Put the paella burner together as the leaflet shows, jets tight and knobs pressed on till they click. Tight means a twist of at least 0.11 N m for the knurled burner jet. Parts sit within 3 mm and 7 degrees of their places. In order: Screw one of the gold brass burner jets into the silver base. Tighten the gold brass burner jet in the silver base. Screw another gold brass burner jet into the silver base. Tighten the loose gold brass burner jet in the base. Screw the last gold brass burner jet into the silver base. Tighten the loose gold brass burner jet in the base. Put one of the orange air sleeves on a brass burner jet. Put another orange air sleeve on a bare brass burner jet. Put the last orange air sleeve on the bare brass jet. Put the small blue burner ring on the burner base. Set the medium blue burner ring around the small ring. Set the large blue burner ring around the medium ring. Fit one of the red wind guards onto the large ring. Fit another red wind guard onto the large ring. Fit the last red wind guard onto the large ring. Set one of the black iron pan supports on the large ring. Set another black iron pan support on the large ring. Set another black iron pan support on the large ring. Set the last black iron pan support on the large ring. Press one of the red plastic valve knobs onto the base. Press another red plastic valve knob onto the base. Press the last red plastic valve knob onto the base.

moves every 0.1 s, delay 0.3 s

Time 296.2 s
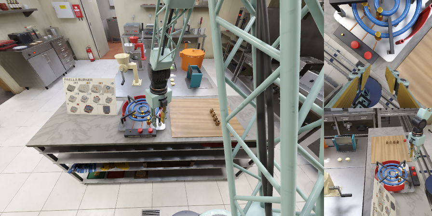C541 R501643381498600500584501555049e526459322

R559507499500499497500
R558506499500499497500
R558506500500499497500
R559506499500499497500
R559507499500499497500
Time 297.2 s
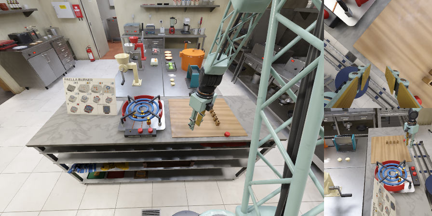C541 R560650381498600500581502558049e560460327

R558506499
R558506499500499497500
R559506499
R557508499500499498500
R552513500500499498500
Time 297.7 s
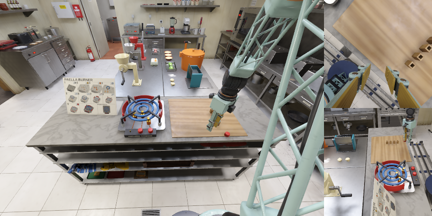C541 R589652381498600500580501560049e578463329

R542517500500499497500
R525520500
R510517499
R502511500
hold
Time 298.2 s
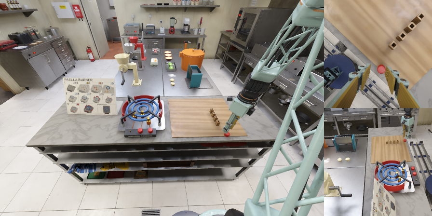C541 R613658381498600500579501561049e594469333

hold
hold
R501507500499500500500
R501513500
R501516500
